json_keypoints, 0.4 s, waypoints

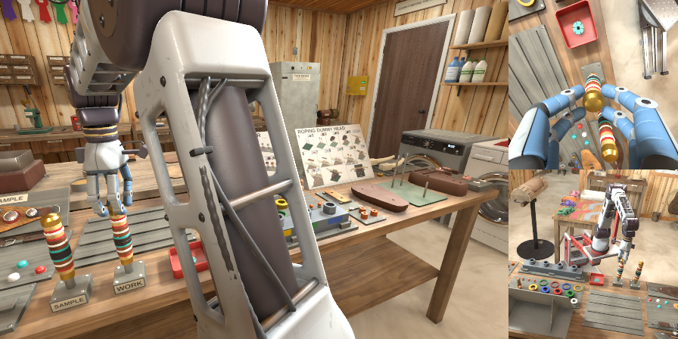R 818 -134 213, 0 0 -100, -68 74 0, 22, tips 18 -19 146, 18 19 146, -18 20 146, -18 -19 146. Base. Camera 291 112 468, 51 -80 -33, -84 -54 0
{"arm": {"points": [817.8, -134.6, 332.6, 832.0, -149.6, 212.5, 803.7, -118.8, 212.6], "thumb": [18.4, -19.0, 146.0], "index": [18.4, 18.9, 146.0], "middle": [-18.4, 19.6, 146.4], "ring": [-18.4, -19.3, 146.3]}, "base": [0.0, 0.0, 0.000]}

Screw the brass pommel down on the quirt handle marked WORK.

{"arm": {"points": [817.7, -134.6, 333.0, 832.9, -141.8, 213.0, 802.3, -126.6, 213.1], "thumb": [18.4, -15.0, 146.0], "index": [18.4, 14.9, 146.0], "middle": [-18.4, 14.7, 146.4], "ring": [-18.4, -14.4, 146.3]}, "base": [0.0, 0.2, 0.000]}
